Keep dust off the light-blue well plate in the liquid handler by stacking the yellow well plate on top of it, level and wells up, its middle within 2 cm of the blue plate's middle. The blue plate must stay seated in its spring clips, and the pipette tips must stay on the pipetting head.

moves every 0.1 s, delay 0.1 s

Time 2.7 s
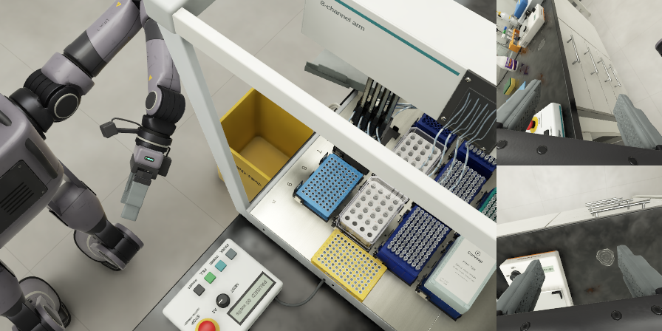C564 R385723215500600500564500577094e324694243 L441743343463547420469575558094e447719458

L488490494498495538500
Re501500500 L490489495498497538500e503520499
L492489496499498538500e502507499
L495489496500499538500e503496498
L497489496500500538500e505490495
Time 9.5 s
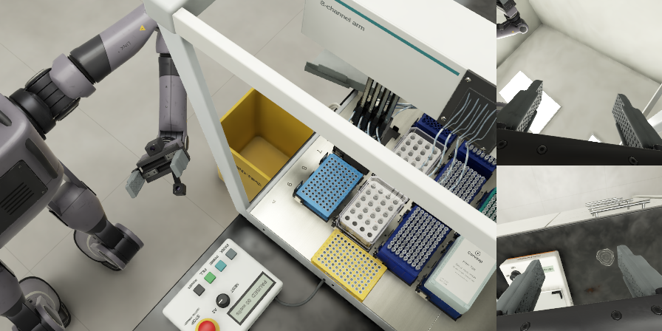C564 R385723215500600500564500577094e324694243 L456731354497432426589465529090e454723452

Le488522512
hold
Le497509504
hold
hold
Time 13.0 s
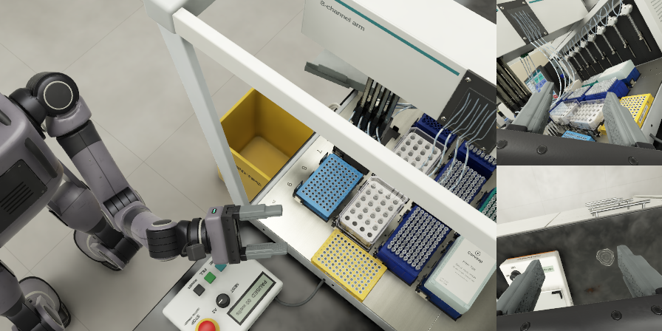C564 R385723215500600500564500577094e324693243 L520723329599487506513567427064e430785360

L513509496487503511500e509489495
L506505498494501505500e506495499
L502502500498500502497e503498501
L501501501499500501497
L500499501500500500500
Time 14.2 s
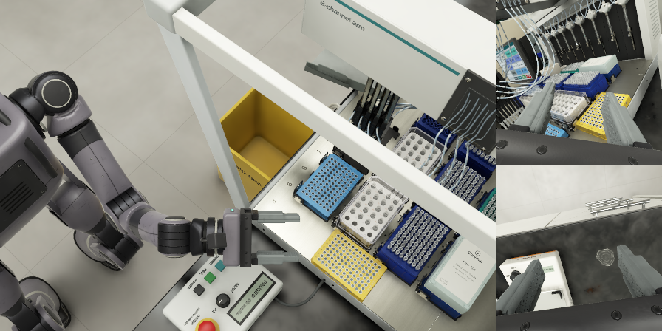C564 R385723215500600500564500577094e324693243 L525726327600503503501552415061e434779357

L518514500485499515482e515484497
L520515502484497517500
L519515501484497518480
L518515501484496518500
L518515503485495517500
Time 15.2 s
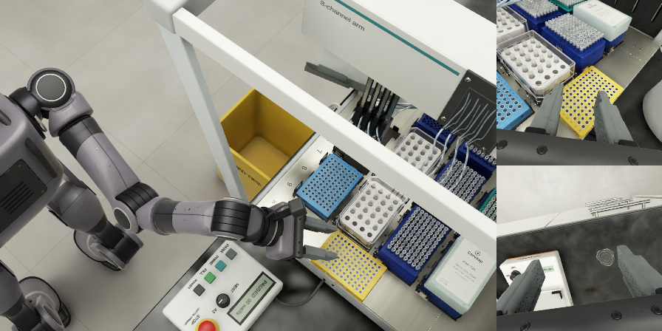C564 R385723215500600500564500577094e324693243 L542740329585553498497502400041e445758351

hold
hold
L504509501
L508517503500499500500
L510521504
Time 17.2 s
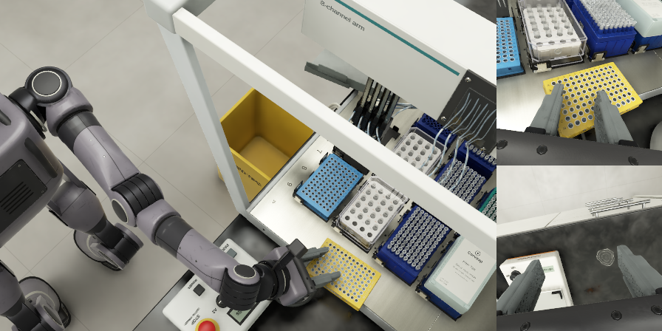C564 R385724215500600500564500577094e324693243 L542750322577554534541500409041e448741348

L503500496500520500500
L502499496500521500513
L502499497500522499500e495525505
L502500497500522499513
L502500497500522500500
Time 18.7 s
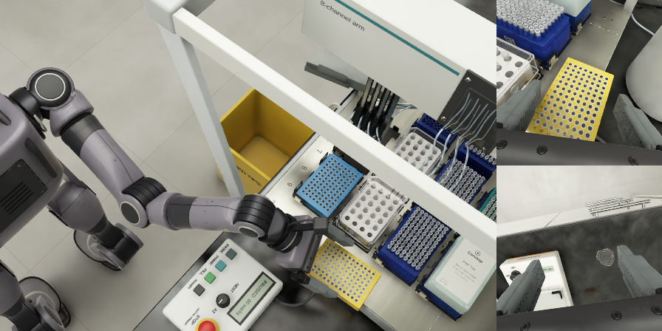C564 R385723215500600500564500577094e324693243 L547749319574561473464503407094e449755353

L501506499
L501507501
L500507501
L500505500500499500500
L500503500500495500500
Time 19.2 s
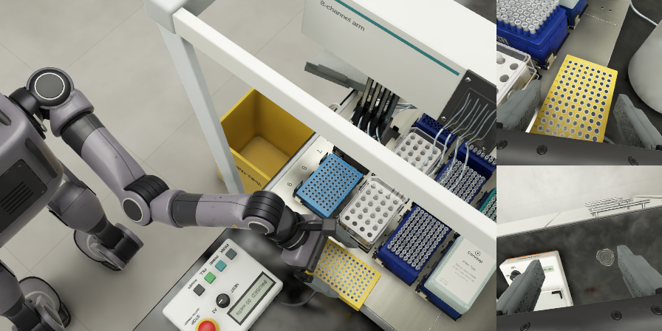C564 R385723215500600500564500577094e324694243 L549753319571564471460503408094e449754353

L500501500500490500500
L500500499500485500500
L500500498500482500500
L499500498500482500500
L499500498500483500500
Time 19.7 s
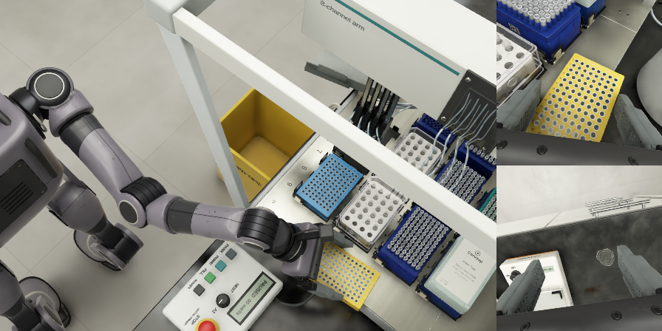C564 R385723215500600500564500577094e324694243 L549753319576564487480503402094e448752351

L499500498501486500500
L500500499500490500500
L500500500500497500500
L500500500500505500500e500508503
L498501500499511498500
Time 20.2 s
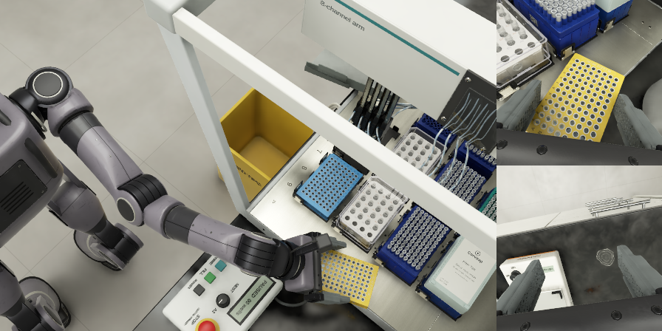C564 R385723215500600500564500577094e324694243 L548753318577564503502503400094e449746350

L496501501498513496500
L494501500497513495500
L493500501497512495500
L494500502497510495500
L495500501497507496500
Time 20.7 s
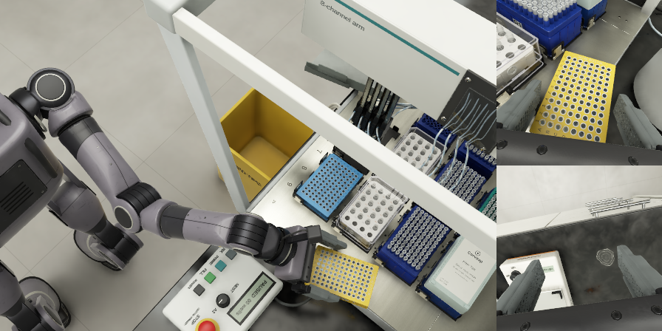C564 R385723215500600500564500577094e324694243 L546754318580558484480501402094e444759351

L497500500499504497500
L499500500500501499500
hold
hold
L499501501499503500500
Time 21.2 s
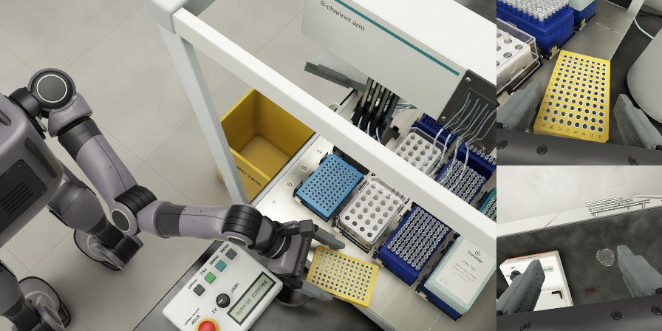C564 R385723215500600500564500577094e324694243 L544753319581554477473499404094e442763351

L497502502499506500480
hold
L499501501
hold
hold
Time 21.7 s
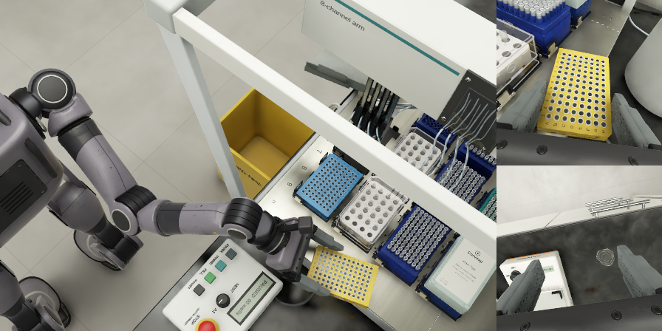C564 R385723215500600500564500577094e324694243 L543754319580554472468499405082e442764352

hold
L500498500
L500489500
L500477499
L499467499
L499464500
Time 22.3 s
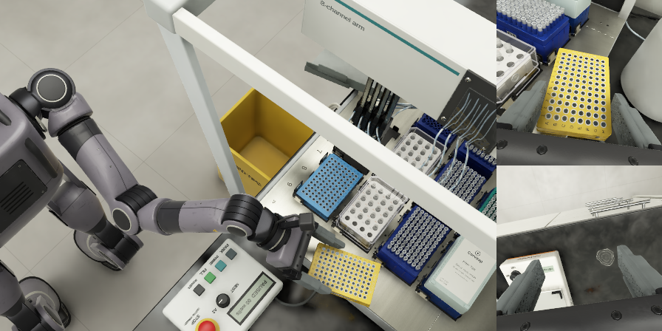C564 R385723215500600500564500577094e324694243 L543747319579554472468499405082e443761351

L502470507500495500500
L506479514500488500500
L509489523499481499500
L510496530499476499500e506497504
L508499533499474500500
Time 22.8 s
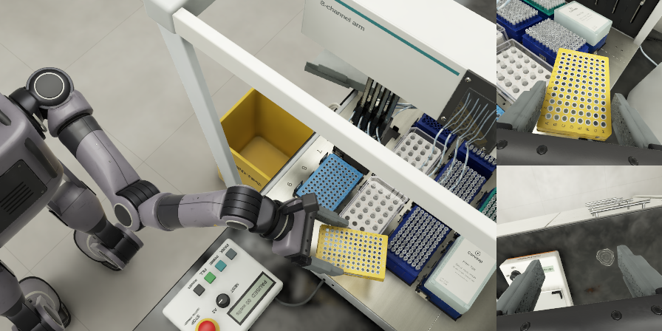C564 R385723215500600500564500577094e324694243 L546736327584553489489498401082e446752350

L505499534499473500500
L501499534500474500500
L498500533500474500500
L494501533499473500500
L491503531499473500500
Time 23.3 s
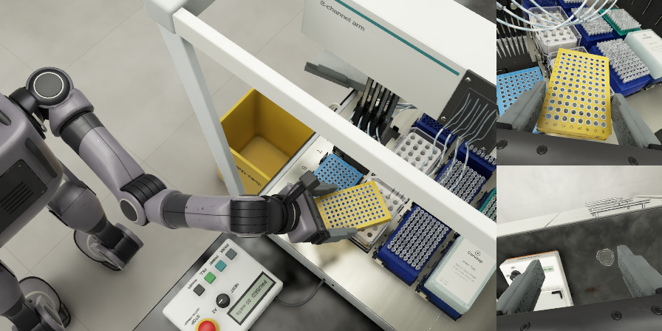C564 R385723215500600500564500577094e324694243 L546735345579554530538496408082e449749352

L487505530500474500500
L486507529500475500500
L489512524499479500500
L494516517499484500500
L500518510500491500500
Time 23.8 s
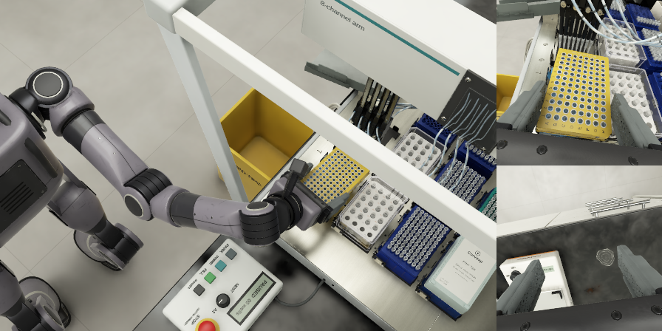C564 R385723215500600500564500577094e324694243 L540740360558554561574495433082e452747354

L504517505
L503511502
hold
L500500499
hold
hold
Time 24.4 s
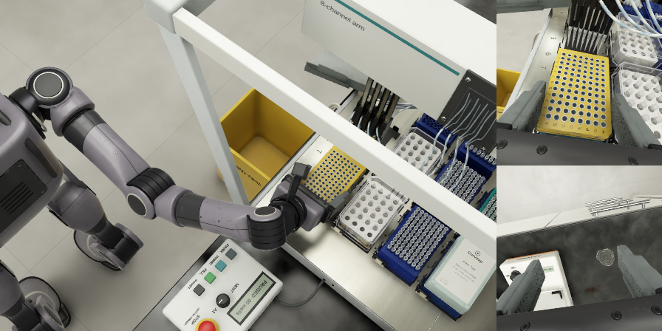C564 R385723215500600500564500577094e324694243 L541746362555554564578495437082e453749355

L500503499
L500506498
L500507499
L500505500
L499503501501500501500
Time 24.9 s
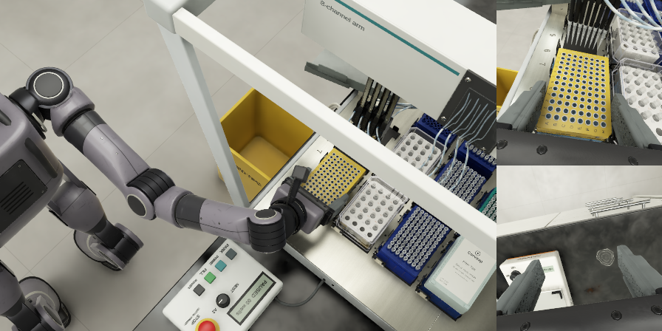C564 R385723215500600500564500577094e324694243 L541748361555554564578495437082e452750355

L499503501502500502500
L500503500502500502500
L500502500502500502510
L500501500501500501507
hold
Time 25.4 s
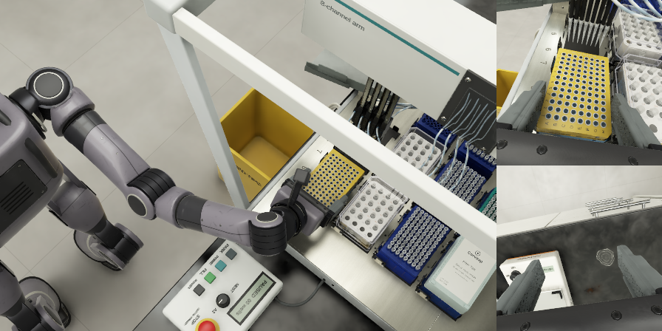C564 R385723215500600500564500577094e324694243 L541749361553554565578499437082e453750355

L500501500500500501500
hold
hold
hold
hold
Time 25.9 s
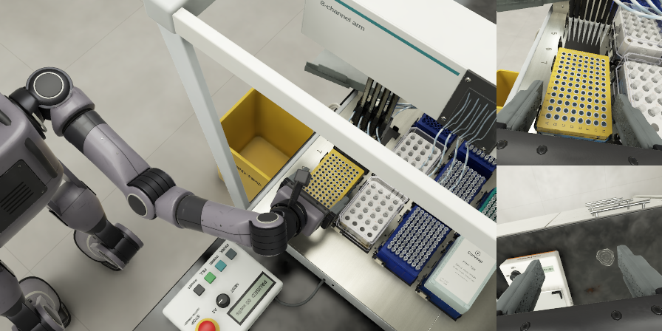C564 R385723215500600500564500577094e324694243 L541749361553554565578500437089e453749355

L497491496
L493483491e500491498
L487479485
L481480481
L474481475
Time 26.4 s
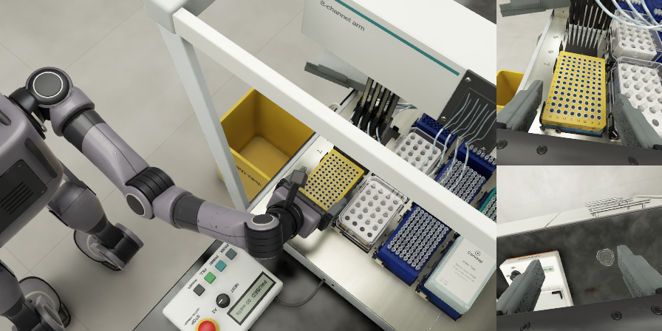C564 R385723215500600500564500577094e324694243 L538743358553554565578500437089e452746354

L470483472500500500504
L471486472
L474487474
L480490481
L487494488
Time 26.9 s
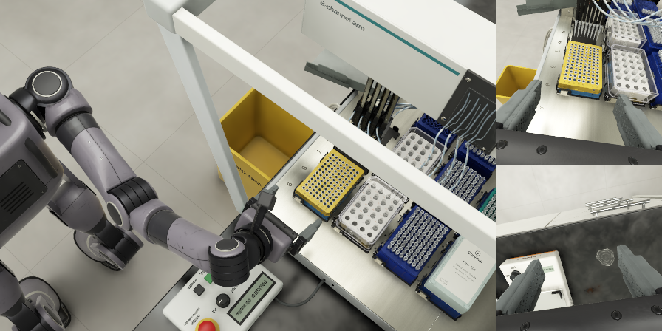C564 R385723215500600500564500577094e324694243 L523735343553554565578500437093e445741346

L495498495
L499499498
hold
hold
hold
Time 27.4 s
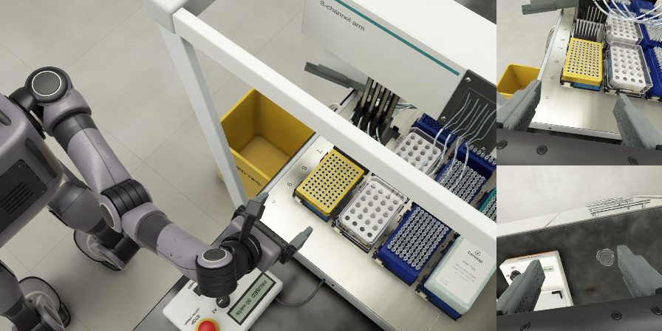C564 R385723215500600500564500577094e324694243 L520733340553554565578500437093e443740344

hold
hold
hold
hold
hold
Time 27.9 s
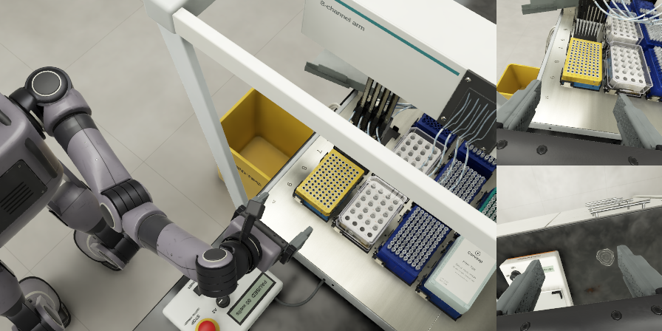C564 R385723215500600500564500577094e324694243 L520733340553555565578500437093e443740345

hold
hold
hold
hold
hold
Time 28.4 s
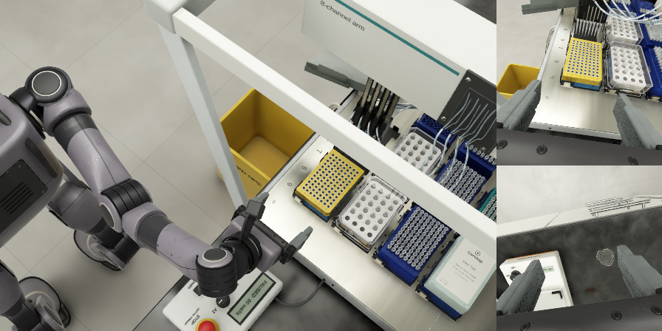C564 R385723215500600500564500577094e324694243 L520733340553555565578500437093e443740345

done
